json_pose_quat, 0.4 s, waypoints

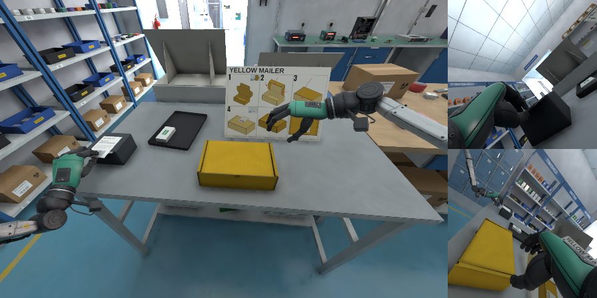R 580 -122 157, 10 40 -91, 22 88 42, 60, tips 15 9 125, 21 84 125, 4 85 125, -12 85 122, -28 87 109. L 500 501 77, 87 22 -43, -44 -1 -90, 0, tips 15 -39 125, 21 -55 126, 4 -54 126, -12 -51 122, -27 -52 109. Base. Head 6 35. Camera 145 9 474, 73 8 -67, 10 -99 -1
{"right": {"position": [0.580, -0.122, 0.157], "rotation": [0.025, 0.118, 0.970, 0.211], "gripper": 0.060, "thumb": [0.015, 0.009, 0.125], "index": [0.021, 0.084, 0.125], "middle": [0.004, 0.085, 0.125], "ring": [-0.012, 0.085, 0.122], "little": [-0.028, 0.087, 0.109]}, "left": {"position": [0.500, 0.501, 0.077], "rotation": [0.437, -0.642, 0.552, -0.305], "gripper": 0.000, "thumb": [0.015, -0.039, 0.125], "index": [0.021, -0.055, 0.126], "middle": [0.004, -0.054, 0.126], "ring": [-0.012, -0.051, 0.122], "little": [-0.027, -0.052, 0.109]}, "base": [0.000, 0.000, 0.000], "head": [0.102, 0.608]}

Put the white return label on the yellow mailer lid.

{"right": {"thumb": [0.015, 0.010, 0.125], "middle": [0.004, 0.084, 0.125]}, "left": {"position": [0.502, 0.501, 0.081], "rotation": [0.436, -0.643, 0.553, -0.303], "thumb": [0.016, -0.055, 0.118], "index": [0.020, -0.045, 0.122], "middle": [0.004, -0.046, 0.123], "ring": [-0.012, -0.046, 0.121], "little": [-0.027, -0.049, 0.109]}, "head": [0.104, 0.608]}
